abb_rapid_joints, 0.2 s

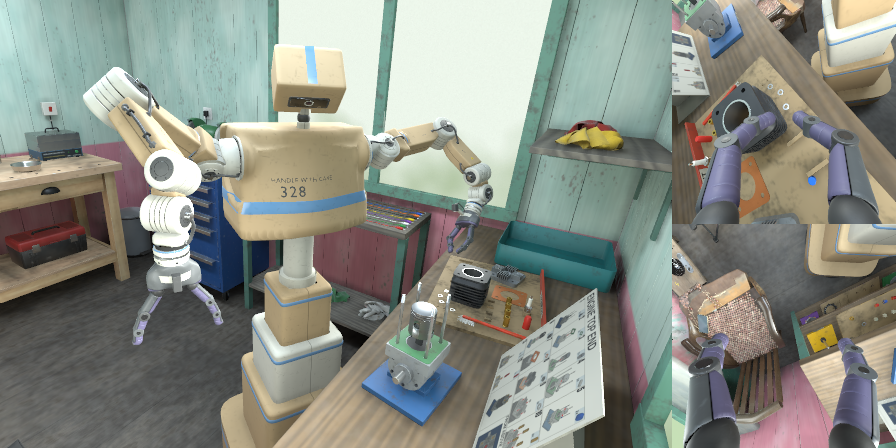R joints -40 140 18 106 -48 26 52, 372 -414 1042, 0 0 -100, 0 100 0, 126, tips 0 -74 146, 0 74 147. L joints 45 108 -85 96 -33 51 84, 209 498 980, 28 -65 -71, -93 -1 -36, 20, tips 0 18 146, 0 -18 147. Torso joints 579. Base. Camera 1056 -476 1519, -81 47 -36, 48 87 6
T_ROB_R: MoveAbsJ [-39.8,139.9,18.0,106.0,-47.7,25.7,52.1], vmax, fine, tool0;
T_ROB_R: g_MoveTo 126.1;
T_ROB_R: Set_thumb [0.0,-74.4,146.1];
T_ROB_R: Set_index [0.0,73.7,146.7];
T_ROB_L: MoveAbsJ [44.8,107.7,-85.3,95.6,-32.5,51.3,83.6], vmax, fine, tool0;
T_ROB_L: g_MoveTo 19.5;
T_ROB_L: Set_thumb [0.0,18.3,146.0];
T_ROB_L: Set_index [0.0,-17.9,146.8];
Set_torso [579.0];
Set_base [0.0,0.0,0.0];

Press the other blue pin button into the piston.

T_ROB_R: Set_index [0.0,73.6,146.8];
T_ROB_L: MoveAbsJ [43.7,104.4,-86.4,86.7,-34.3,55.2,87.9], vmax, fine, tool0;
T_ROB_L: g_MoveTo 19.3;
T_ROB_L: Set_thumb [0.0,18.2,146.1];
T_ROB_L: Set_index [0.0,-18.2,146.9];
